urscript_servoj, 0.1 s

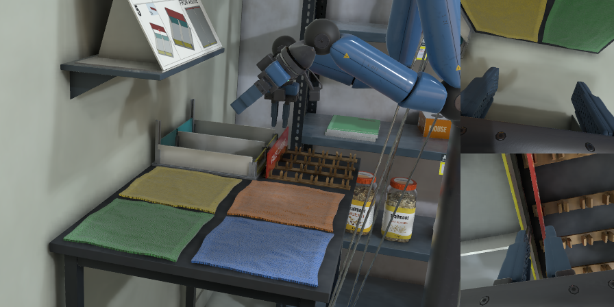R joints -2 -5 109 -3 -105 -90, 404 -218 941, 0 -5 -100, -100 -1 0, 22. L joints 12 -27 144 9 -72 -11, 403 250 1098, 71 0 -71, 0 100 1, 94. Torso joints 822. Base. Camera 83 1574 1395, 24 -92 -30, -96 -27 6
servoj([-0.0280, -0.0816, 1.9038, -0.0552, -1.8246, -1.5656]) # right
rq_move(196) # right
servoj([0.2033, -0.4721, 2.5081, 0.1503, -1.2615, -0.1979]) # left
rq_move(0) # left
set_torso([0.822])
set_base([0.000, 0.000, 0.0000])

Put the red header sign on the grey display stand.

servoj([-0.0649, -0.1091, 1.9119, -0.0040, -1.8013, -1.5169]) # right
servoj([0.2029, -0.4713, 2.5075, 0.1502, -1.2618, -0.1974]) # left
set_base([0.000, 0.000, -0.0002])
